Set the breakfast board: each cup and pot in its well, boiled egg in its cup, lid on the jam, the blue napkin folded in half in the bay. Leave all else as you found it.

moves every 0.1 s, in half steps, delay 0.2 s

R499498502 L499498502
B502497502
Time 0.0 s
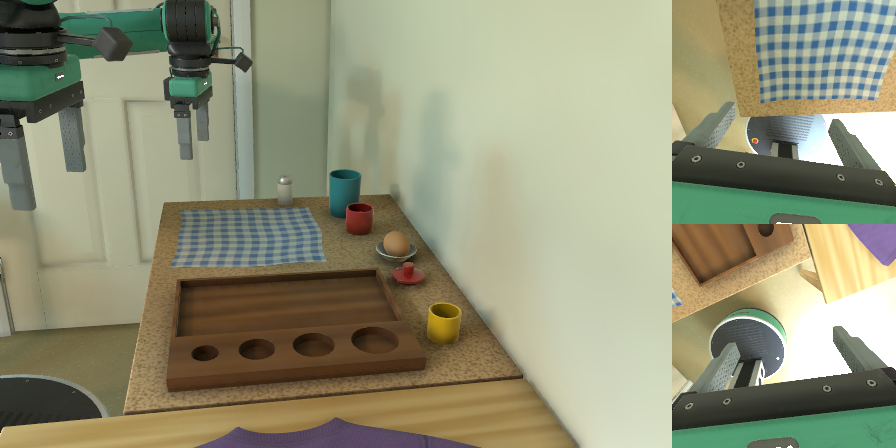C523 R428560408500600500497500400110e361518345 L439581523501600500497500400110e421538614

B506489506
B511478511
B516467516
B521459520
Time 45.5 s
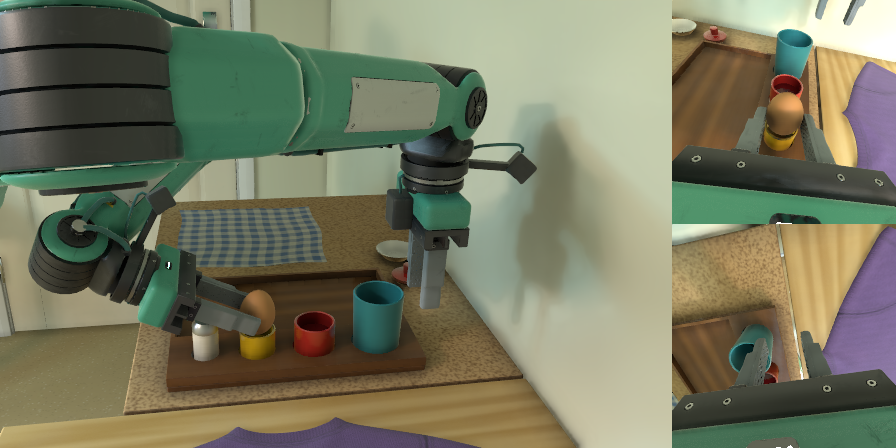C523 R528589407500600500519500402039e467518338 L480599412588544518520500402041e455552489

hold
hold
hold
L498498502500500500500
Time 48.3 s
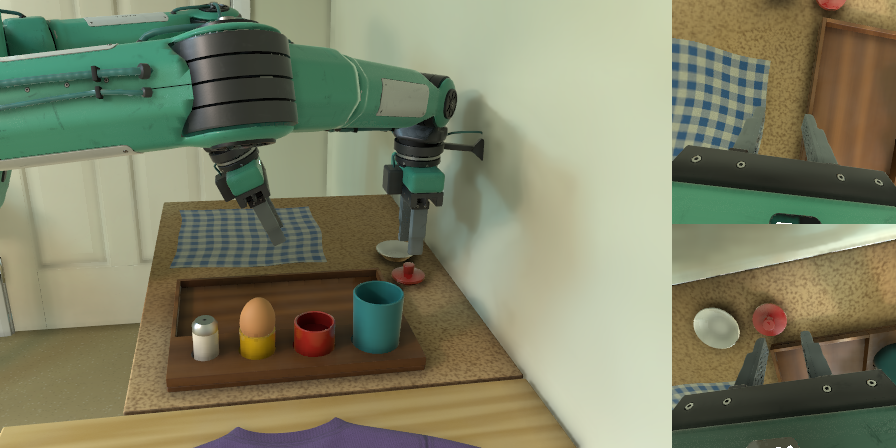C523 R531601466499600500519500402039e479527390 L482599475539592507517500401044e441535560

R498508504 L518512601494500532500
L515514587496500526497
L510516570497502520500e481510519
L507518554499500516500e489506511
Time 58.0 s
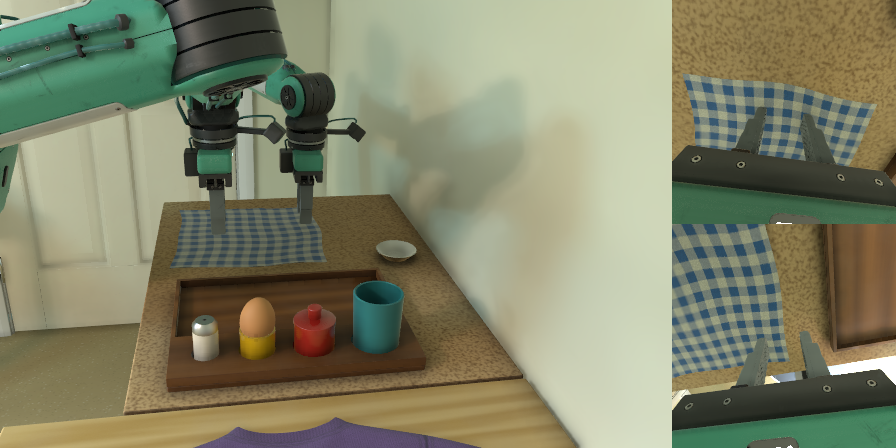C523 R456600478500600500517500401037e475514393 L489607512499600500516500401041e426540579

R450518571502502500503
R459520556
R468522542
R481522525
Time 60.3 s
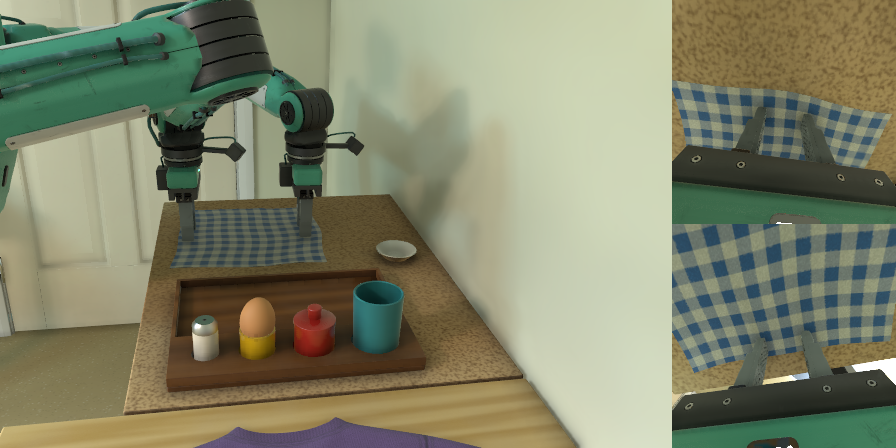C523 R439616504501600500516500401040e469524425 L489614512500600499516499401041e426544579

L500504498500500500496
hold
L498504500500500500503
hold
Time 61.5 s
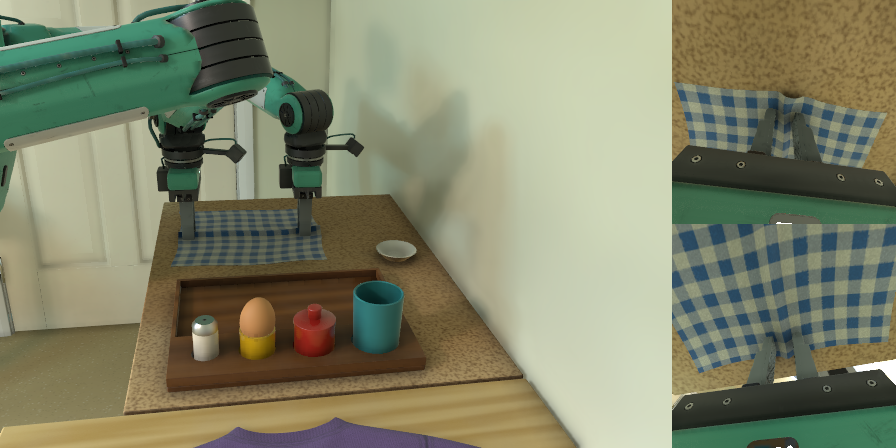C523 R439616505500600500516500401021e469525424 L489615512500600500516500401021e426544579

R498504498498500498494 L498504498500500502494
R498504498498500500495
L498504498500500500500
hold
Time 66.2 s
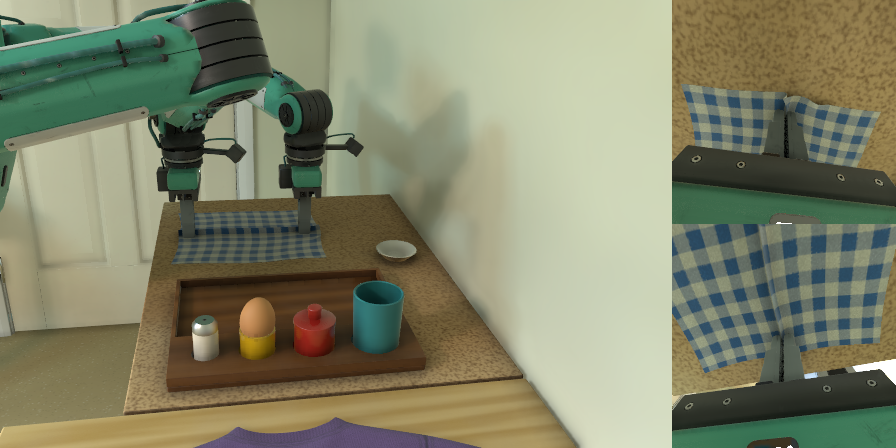C523 R439616504500600499516499401002e469525425 L489615512501600500516500401002e426544579

R500440498 L498438498
R498426496 L498424496e498460500
R496416496 L500414496
R498414496 L500412498
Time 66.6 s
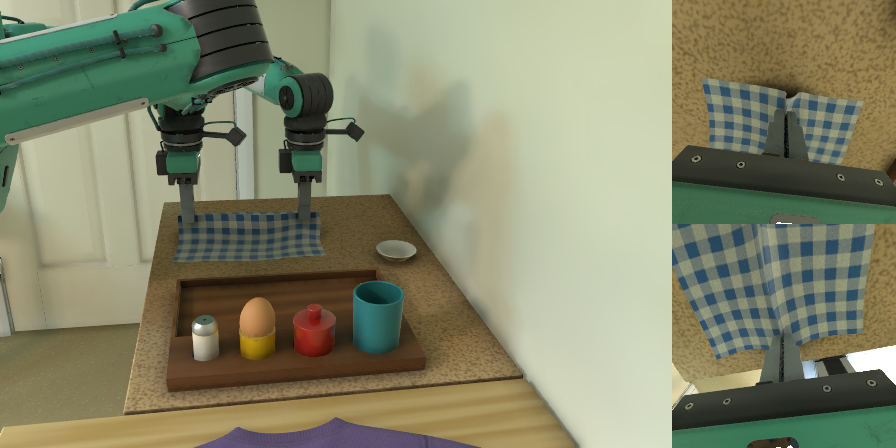C523 R439607505500600500516500401002e469521423 L489605513500600500516500401002e425541579

R500410496e493454482 L502410496
R501414490e495454476 L501414490
R508424467 L508422467
R515440443 L517438445500498500500
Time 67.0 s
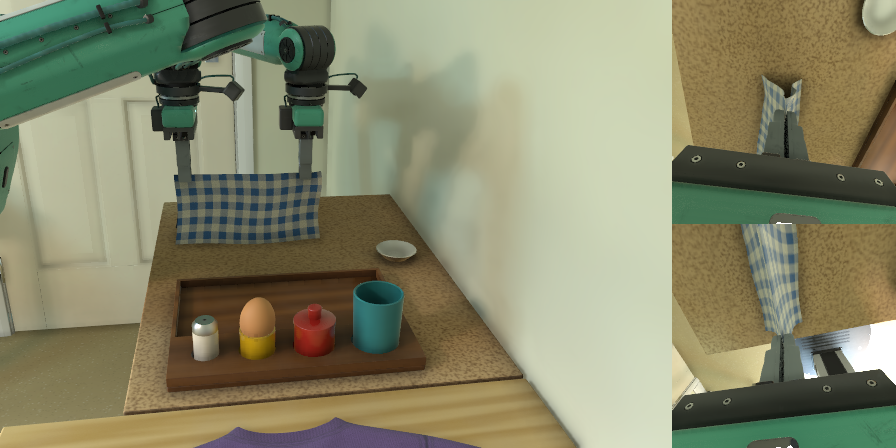C523 R439588504500600500516500401002e468511419 L490586512501600500516500401002e424532579

R523464420500498500500 L523464422
R527484410 L527486410
R529496406e516498405 L529496408e558492428
R529498406e512498403 L529498408500498500500e552492425
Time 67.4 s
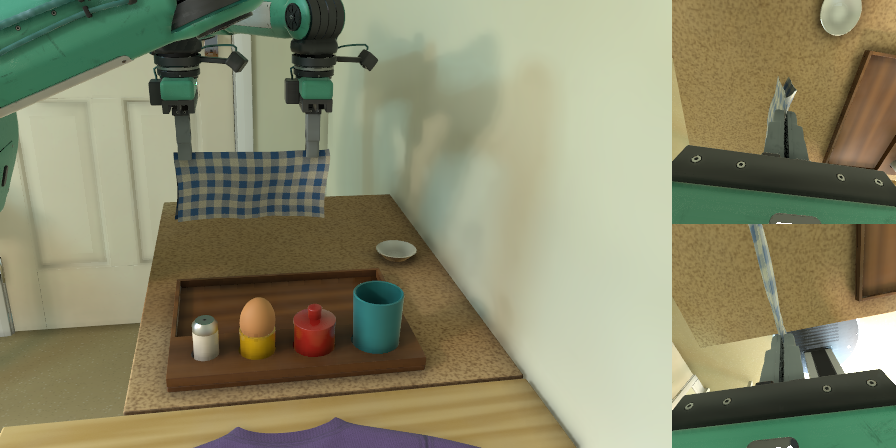C523 R443577490500600500517500401002e469504406 L494575499500600500517500401002e431526571

R527498406e508504401 L527498408e550496423
R526500404500498500500e504508400 L527498406e545500419
R526500404e500510398 L529498406e543502415
R527498406e494512402 L527500408e537502414
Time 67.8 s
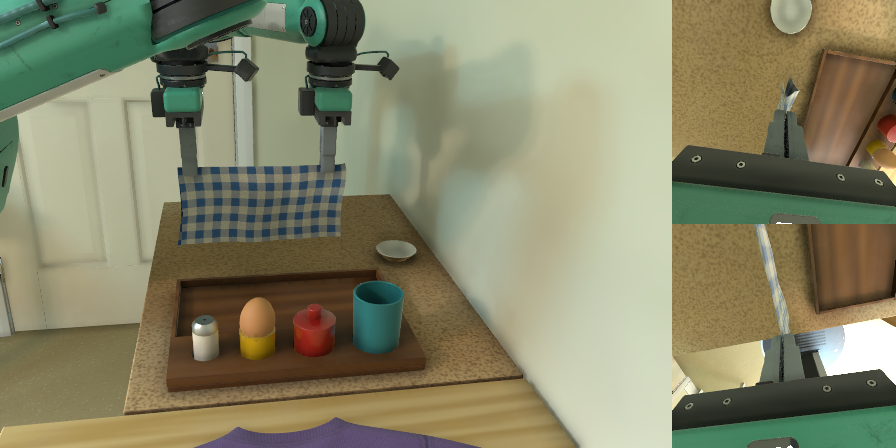C523 R450576470500600500517500401002e472503384 L500575479500600500517500402002e442524555

R527498408498500500500e488516403 L527500410500498498500
R527498408e482518401 L527498410
R527498410e476516405 L527498410
R525500414498498500500e475520409 L525500414
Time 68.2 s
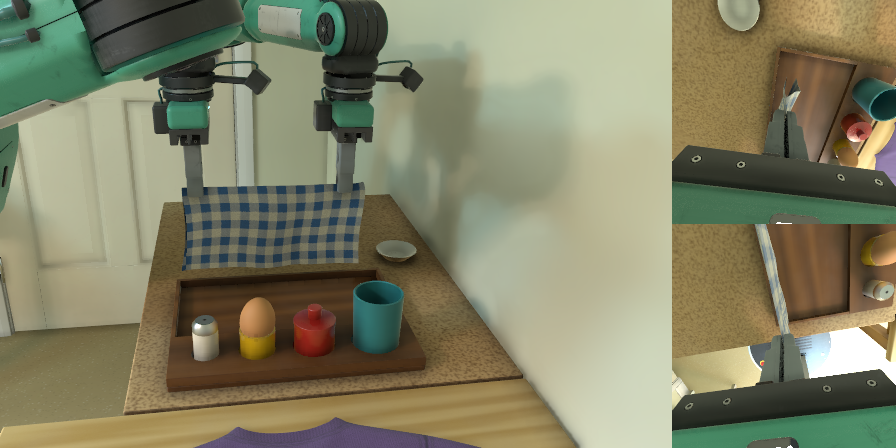C523 R456576449500600500518500402002e471506361 L507575458500600500518500402002e451524536

R524500422e473520419 L522500425
R520500433e474522429 L520500435
R515504447e477518445 L515504449
R512510461 L510510461500498500500
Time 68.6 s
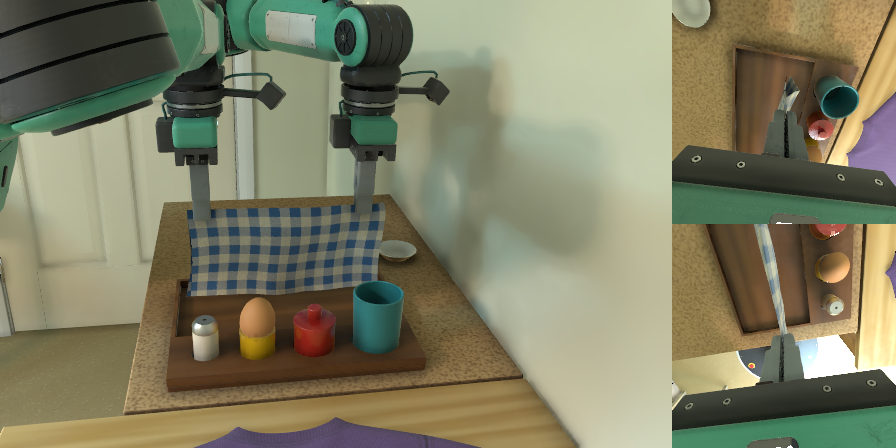C523 R462577430500600500519500402002e464509340 L512575439500600501518501402002e455524515

R507514478 L507514480
R501516490 L502516492498500498500
R498510498 L498510498
hold
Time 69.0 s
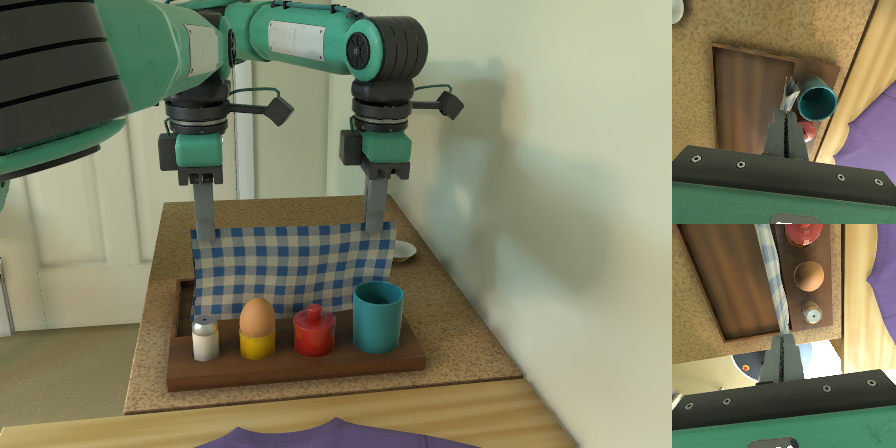C523 R465580422500600500519500402002e460513331 L515578432500600501519501402002e456526504

hold
hold
R498498502
hold
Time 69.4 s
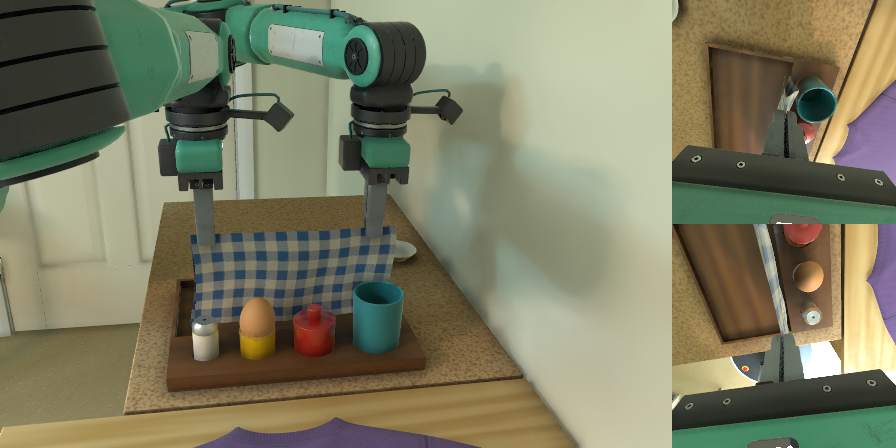C523 R465580422500600500519500402002e460514330 L515579431500600500519500402002e456527504

R498498504 L498498504
R496498506 L498498506
hold
hold
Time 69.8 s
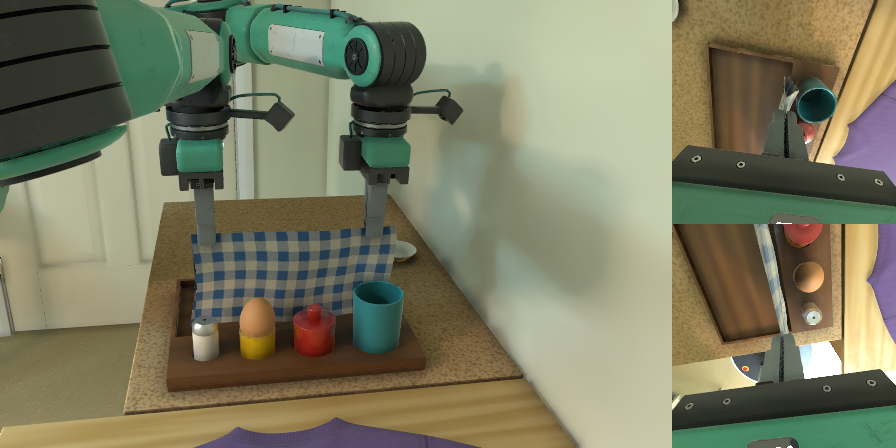C523 R465580422500600500519500402002e460514331 L515579432500600500519500402002e456527504

hold
hold
hold
hold
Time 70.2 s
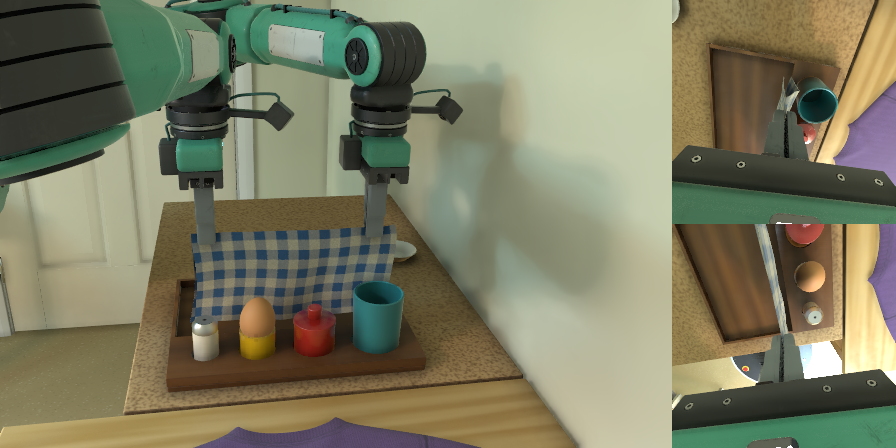C523 R465580423500600500519500402002e461514331 L515579432500600500519500402002e456527505

R498510500 L496510502
R498524502498498500500 L496524504
R497532510494498498500 L495532512494498498500
R495534520488500497500 L493532522488498497500
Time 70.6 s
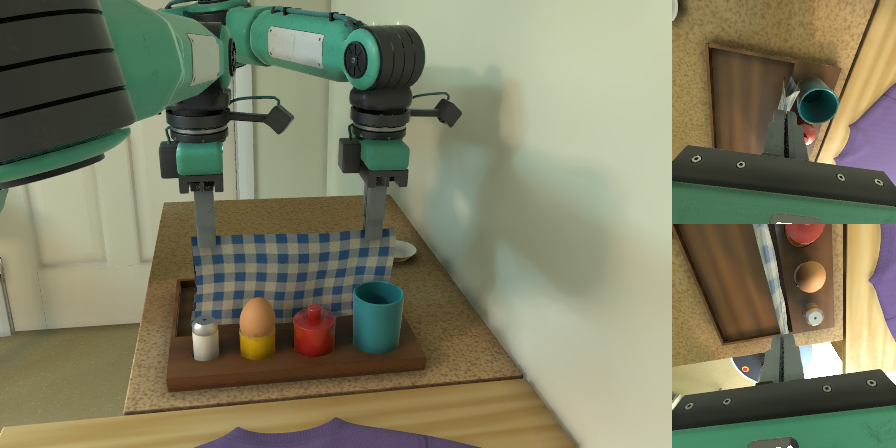C523 R465582422500600500519500402002e461514331 L515581432500600500519500402002e456528505

R492532533482500497500e536492570 L492532533484500497500
R490532539480500495500e537488586 L490532539480500497500
R490532539480500495500 L490534541478500495500
R490534537480500495500 L490534539478500495500e488534575
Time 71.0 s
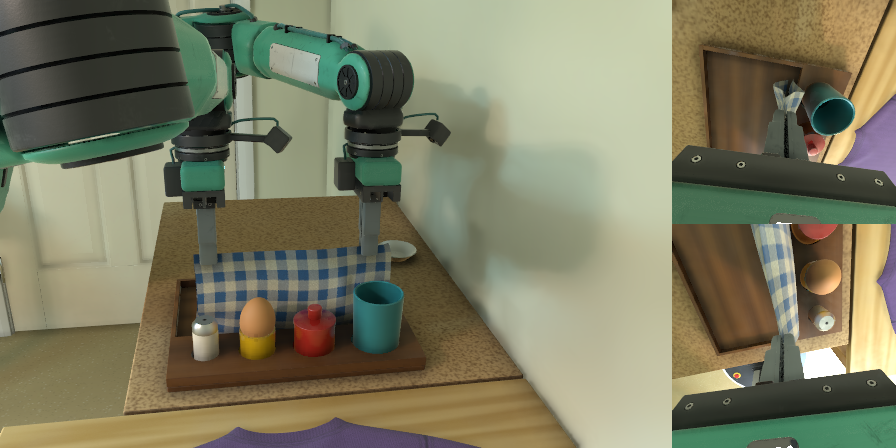C523 R464590427502599489520489403002e467515341 L514589437502600490519490402002e456533515

R492534537480500495500 L490534537480500495500
R490534537480500497500 L490532539480500495500
R490532537480500497500 L490534539480500497500
R492534537482500495500 L492534537480500497500
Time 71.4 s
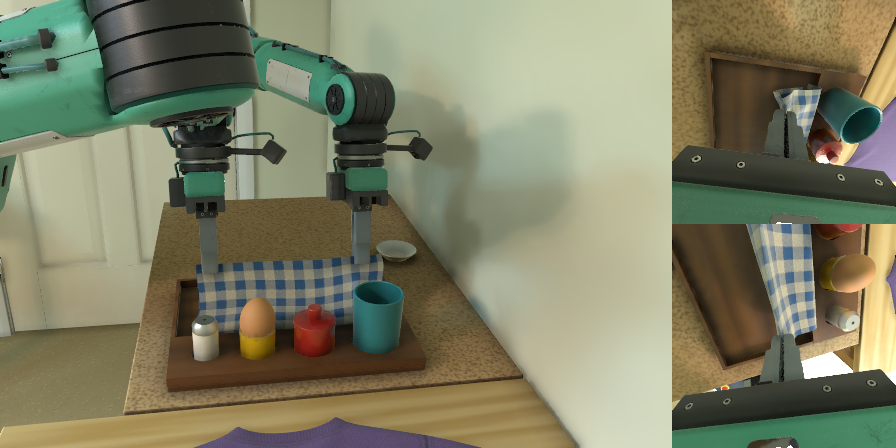C523 R462598435505596473519473406002e474514361 L512597446506596474519473405002e454540533

R492534535484500495500 L492534535482500497500
R492532533484500497500 L492532533484500497500
R492526529486500497500 L492528529484500497500
R493522522488500497500 L493524522486498497500
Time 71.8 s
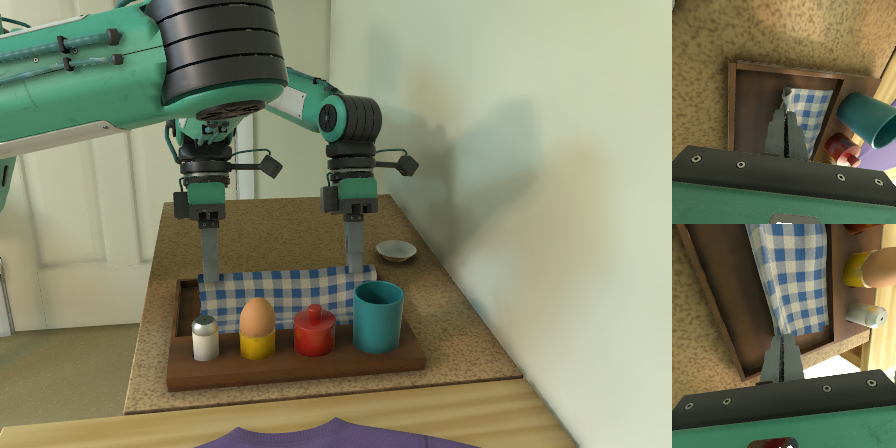C523 R461606443508591460518459411002e477517381 L511605454508591460518460410002e448550547

R495516514490500499500 L495516516492500498500
R497512510494500498500 L497510510494500498500
L498506504
R498500500
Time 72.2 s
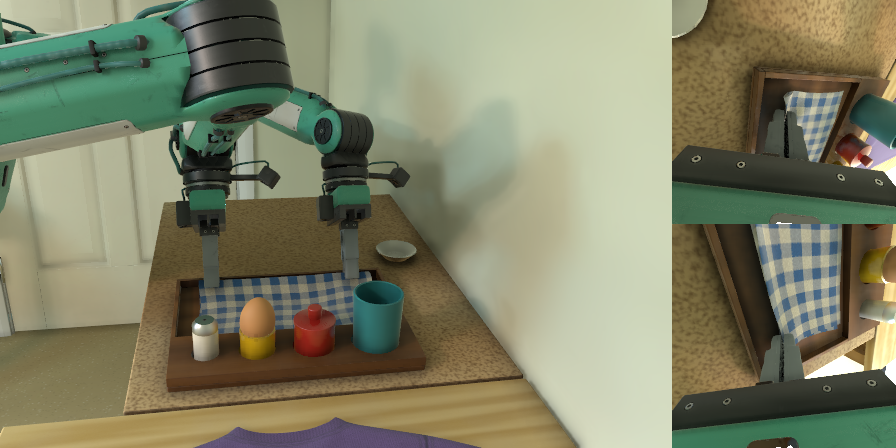C523 R460611448509587451517451415002e477521394 L510609459509587452517451414002e443557554

hold
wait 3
R498498496 L498498496
hold
hold
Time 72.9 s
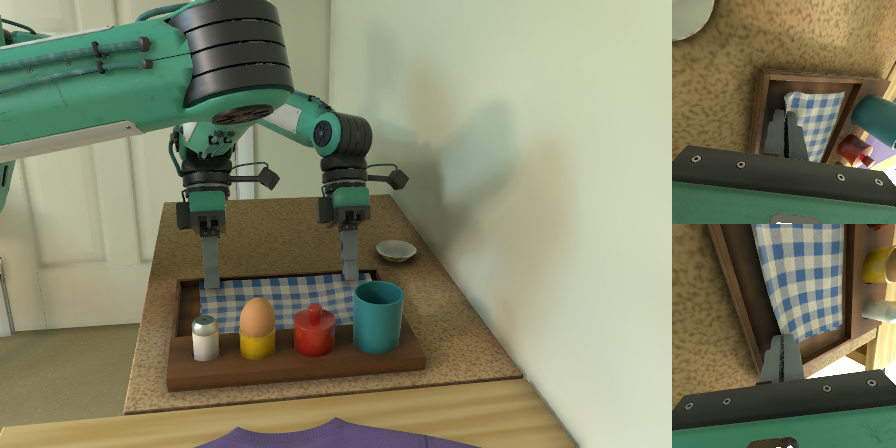C523 R460611449509587451517450415002e477522396 L510610459510587451517450415002e443558555

hold
R500498498500500500514 L500498498500500500514
hold
hold
L498498500
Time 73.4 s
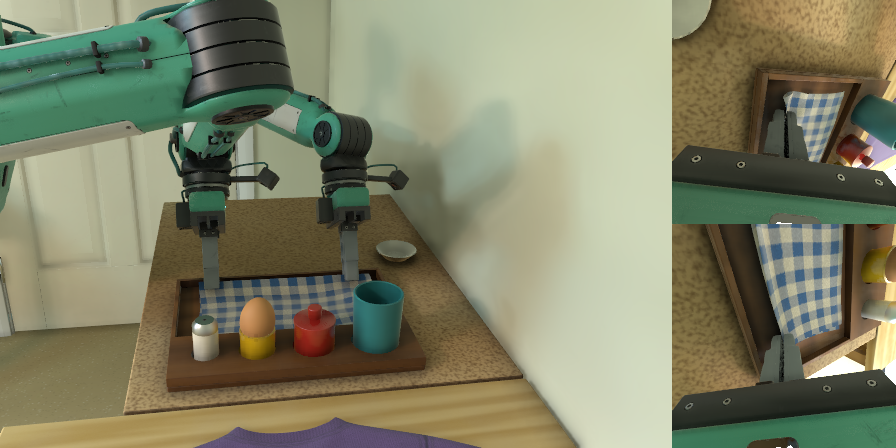C523 R460611448509587451517450415010e477522395 L510610459510587451517450415002e443558555

R498496500 L498494502
R496484508 L496482508
R493470514 L495470514e499478510
R491458519504500500503e494476502 L491458519506500502503e500468508
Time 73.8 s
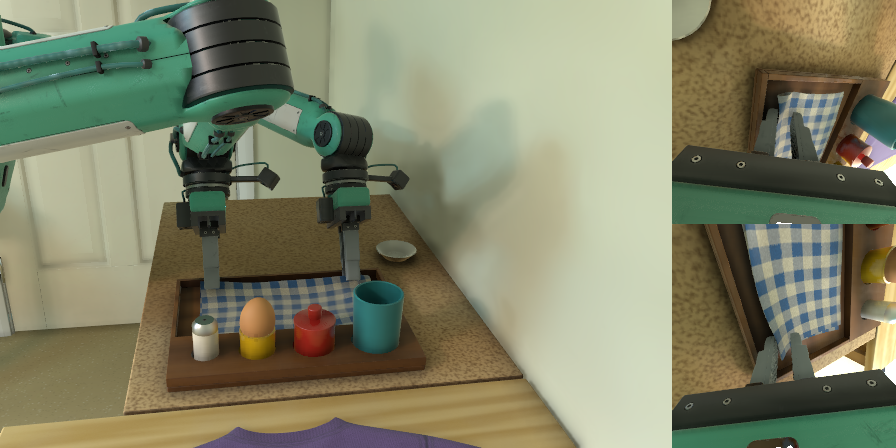C523 R460611448509587451517450415016e477522395 L510610459509587451517450415016e443558555

R489450519510500501516e493470490 L489450519512500503516e502464502
R489448515518500505500e496474468 L489448515518500503500e507454490
R486452509526500506530 L487450511526500504514
R488450505530500506500 L486450505530502506500
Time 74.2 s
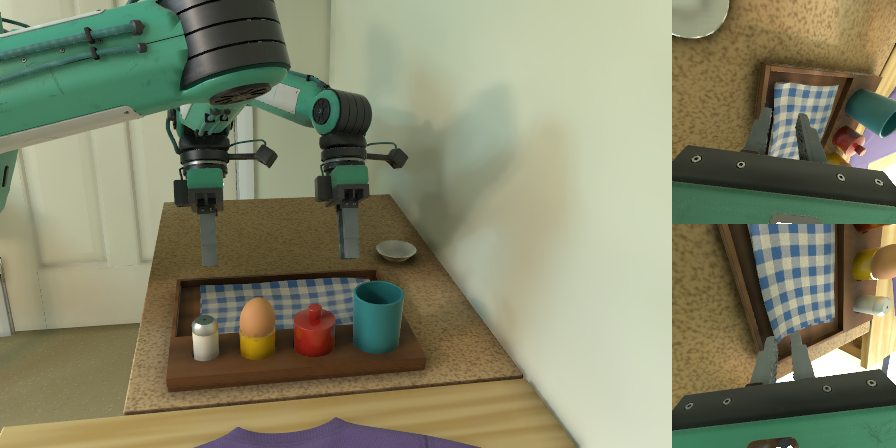C523 R458603452509589455517454413016e476516395 L509602463509589455518454413032e442551558

R486452503532500506519 L486452503532502506512
R486454505532500506500 L486454505532500506500
R486456505528500506508 L488456505530500506508
R488462505524500505500 L488462505526500506500
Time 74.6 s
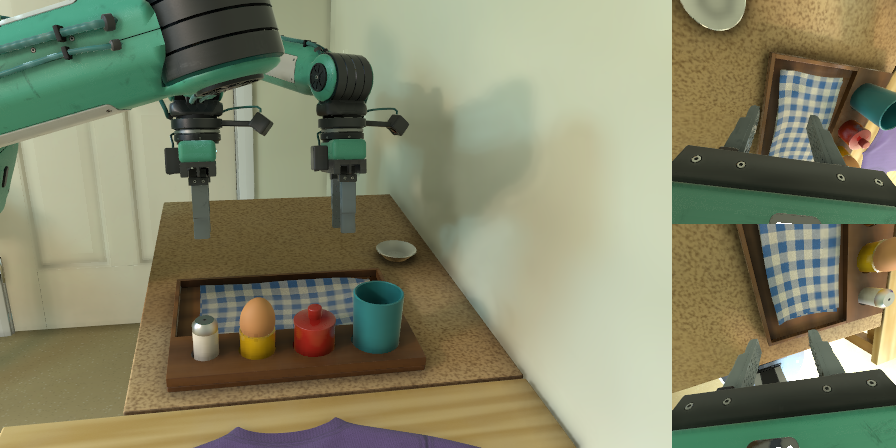C523 R456592454505597475519475405058e476513382 L506591465505597475519475405058e446539552

R490468505520500503504 L490470503520500505504
R492476502516500503500 L492478502514500503500
R494484502510500503500 L494484502510500503500e505478480
R496492500504500502500 L496490500506500502500e503484486
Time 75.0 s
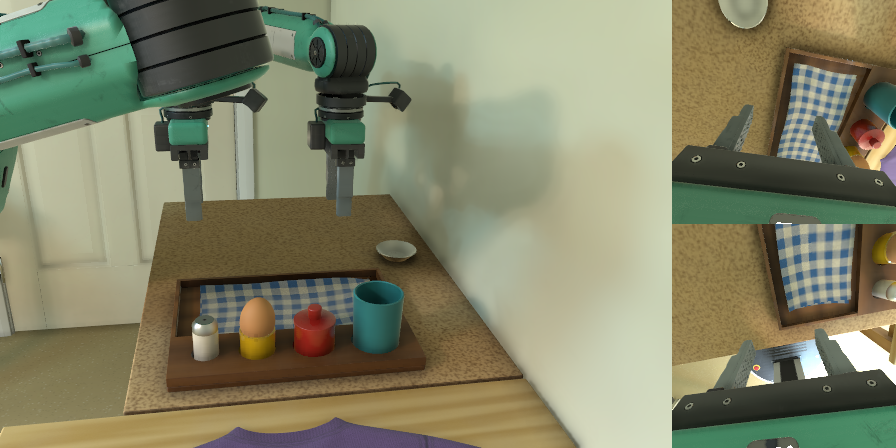C523 R454583455501600495520495402070e475512370 L504583466501600495520495402070e449529544

R498496500 Le502496494
L498498502
hold
hold
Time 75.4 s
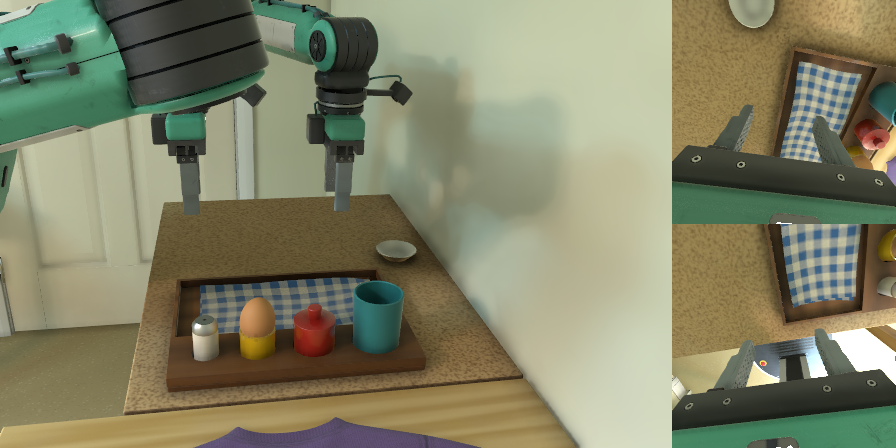C523 R453581455500600500520500402070e474513367 L503581466500600500520500402070e449526542

hold
hold
hold
hold
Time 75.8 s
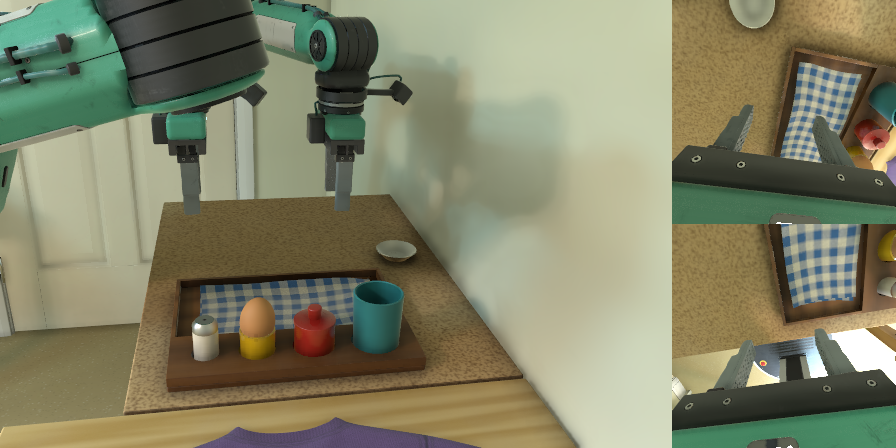C523 R453581456500600500519500402070e474513367 L503581466500600500520500402070e449526542

hold
hold
hold
hold
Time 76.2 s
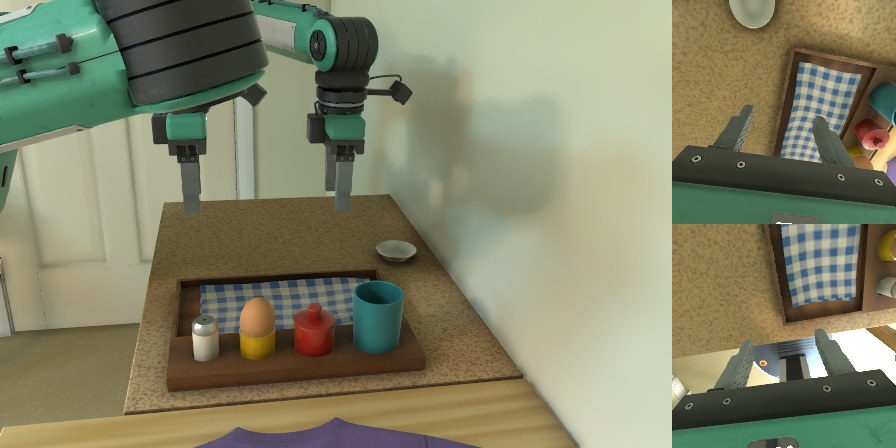C523 R453581456500600500519500402070e474513367 L503581466500600500520500402070e449526542

done
